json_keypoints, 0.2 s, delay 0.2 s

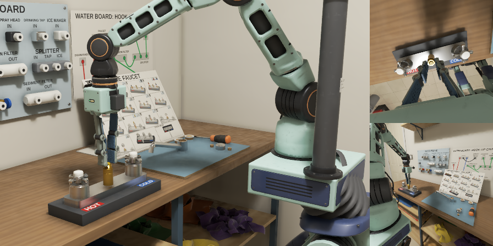R 416 336 123, 0 0 -100, 1 -100 0, 23. Base. Camera -403 1182 467, 55 -81 -21, -82 -57 1
{"arm": {"points": [416.9, 336.5, 243.4, 416.3, 357.7, 123.3, 416.6, 314.4, 123.5]}, "base": [0.0, 0.0, 0.000]}

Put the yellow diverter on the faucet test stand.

{"arm": {"points": [416.9, 360.0, 273.2, 410.2, 394.7, 153.1, 423.0, 324.3, 153.4]}, "base": [-0.1, -0.1, 0.000]}
